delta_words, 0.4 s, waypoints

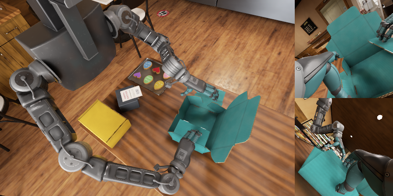R 98 762 272, 56 64 53, 23 -73 64, 64, tips 15 7 125, 21 86 125, 4 86 125, -13 87 122. L 156 741 481, 18 98 -8, -90 20 40, 96, tips 15 37 106, 21 -129 107, 4 -130 108, -13 -131 104. Base. Camera 839, -12 82 56, 99 14 0

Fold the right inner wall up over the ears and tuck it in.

R left 1 down 2 near 1 tipaway 0 close 3t500500500i501496499m500500500r500500500 L right 1 down 23 tipright 1t500500500i500500500m500500500r500500500 B500500500
